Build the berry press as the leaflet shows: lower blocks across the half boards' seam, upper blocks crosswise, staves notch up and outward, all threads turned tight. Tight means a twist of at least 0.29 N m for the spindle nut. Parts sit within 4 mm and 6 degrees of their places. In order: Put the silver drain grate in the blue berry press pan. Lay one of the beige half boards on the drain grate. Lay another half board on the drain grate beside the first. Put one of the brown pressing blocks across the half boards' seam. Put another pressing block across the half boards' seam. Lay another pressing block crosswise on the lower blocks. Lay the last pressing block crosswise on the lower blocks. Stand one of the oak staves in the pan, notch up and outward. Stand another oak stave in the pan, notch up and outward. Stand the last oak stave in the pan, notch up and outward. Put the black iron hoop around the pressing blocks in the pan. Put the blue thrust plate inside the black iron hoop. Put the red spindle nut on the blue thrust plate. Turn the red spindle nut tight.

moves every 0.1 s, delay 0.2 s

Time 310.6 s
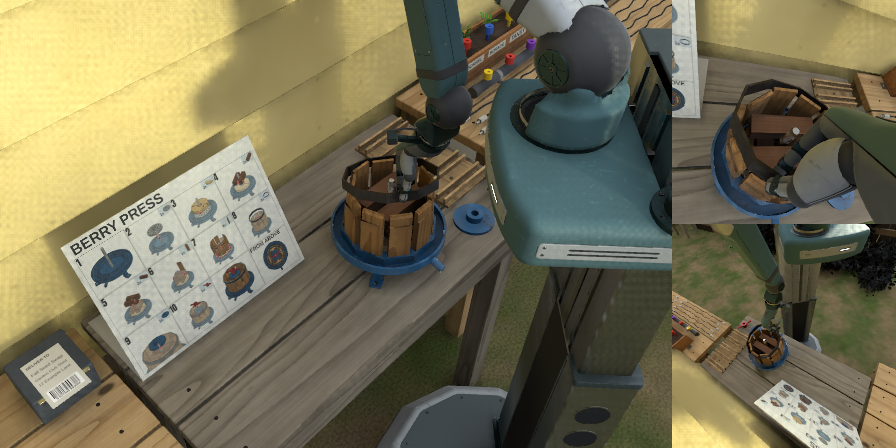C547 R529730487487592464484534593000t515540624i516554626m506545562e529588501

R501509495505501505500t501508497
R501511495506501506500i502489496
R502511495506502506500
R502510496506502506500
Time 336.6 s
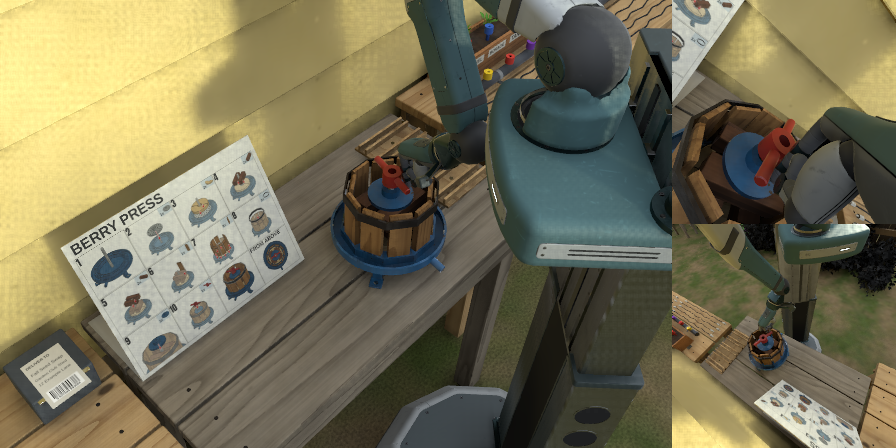C547 R531735497495600508444491582000t521544580i517548624m506544575e526608507

R466500518500495500500
R474500527500500500500i500501501
R485500534500503501500i499504502
R499500536500507500500i499503501
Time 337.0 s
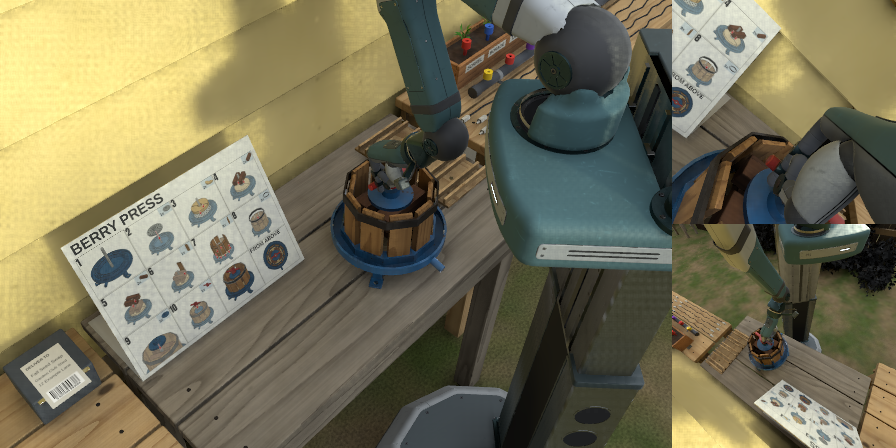C547 R516736503495600507435492576000t521544580i518545623m506544574e522602502

R511500535500509500500i499504501
R522500529500511500500
R532500520500511500500i499503501
R537500509500511500500i499504501
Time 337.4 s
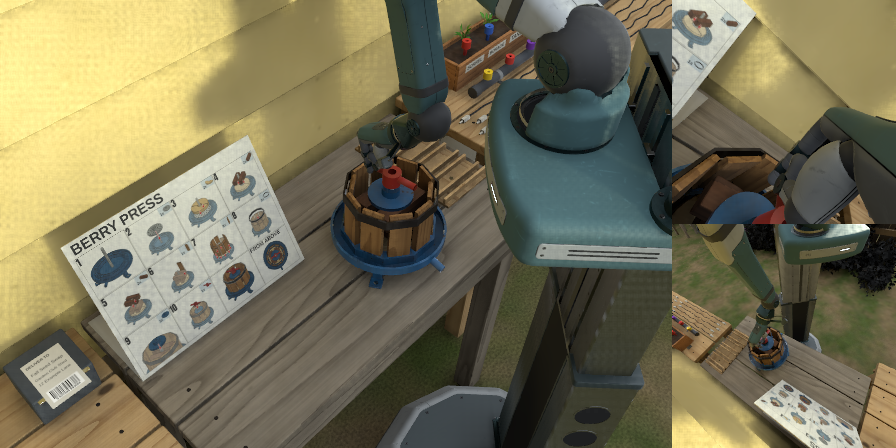C547 R518736515495600507443492582000t521544580i517546624m506544574e530600507

R538500496501509500500i499504501
R534501484501507500500
R528501474i499504501
R516501467500500499500
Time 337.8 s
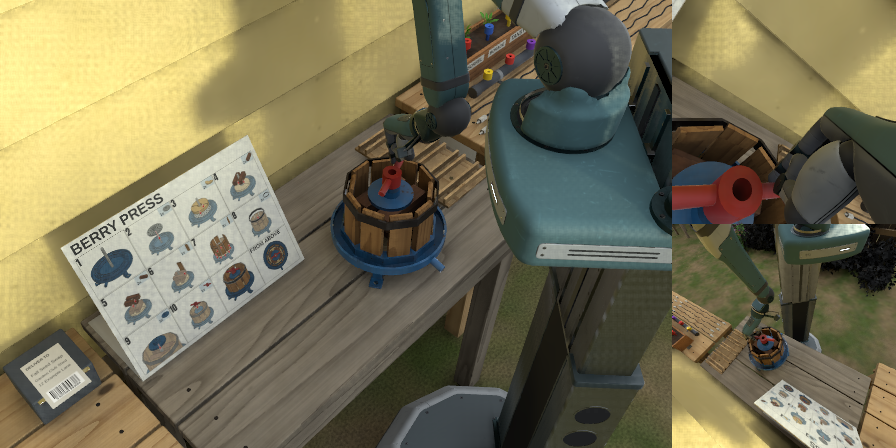C547 R533736516496600508456491590000t521544580i517548624m506544574e539603513

R504501463500495500500
R491501465500491500500
R479500470500487500500
R470500478499486500500
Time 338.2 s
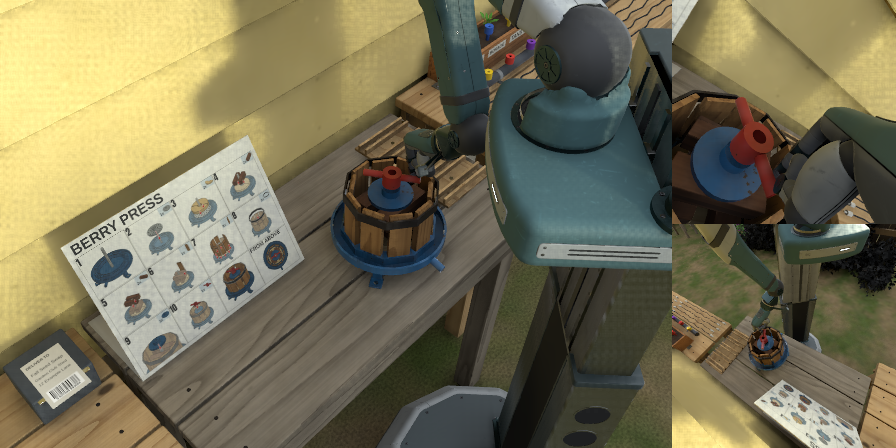C547 R536736502496600508452491587000t521544580i517549625m506544575e534609512

R464501489499487500500i500502500
R462501502500490500500
R464500514500493500500
R472500525500498500500i499504501
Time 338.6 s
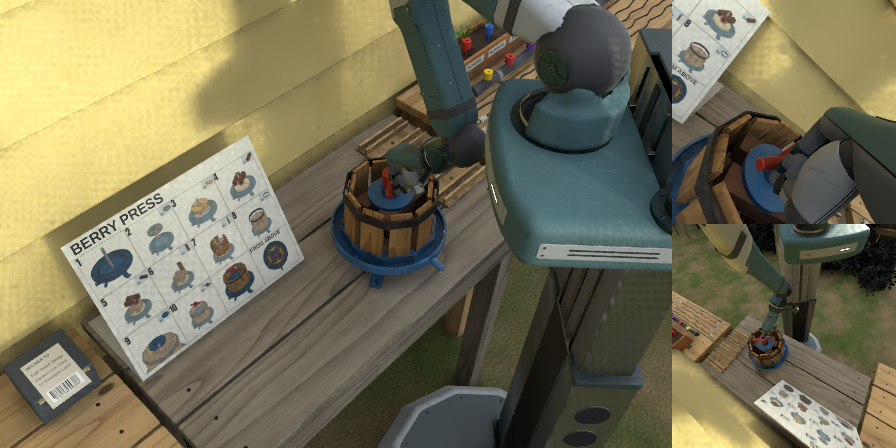C547 R525737496495600507438492578000t521544580i517547624m506544574e522607503

R482500533500503500500
R495500536500506501500
R507500536500509500500i499505501
R520500531500510500500i499505501
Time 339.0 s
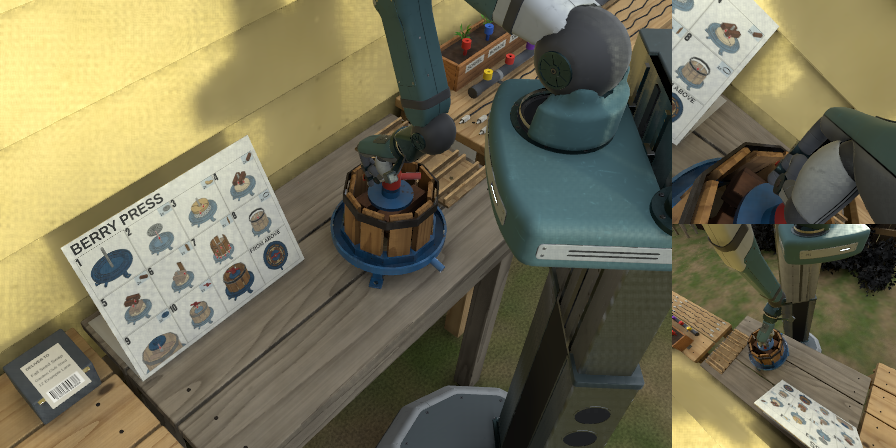C547 R515737507495600507437491577000t521544580i517547624m506544574e524602503

R530500523500511500500i499506501
R536500512500511500500
R538500500500510500500i499506501
R536501487501508500500
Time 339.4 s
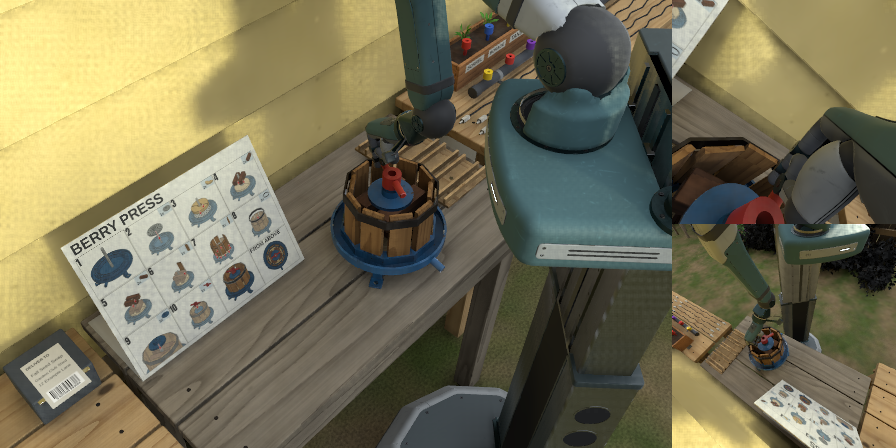C547 R523737518496600507449492586000t521544580i517548624m506544574e534601510

R530501477501505500500i499505501
R519501468500501499500
R507500464500496499500
R494501464500492500500
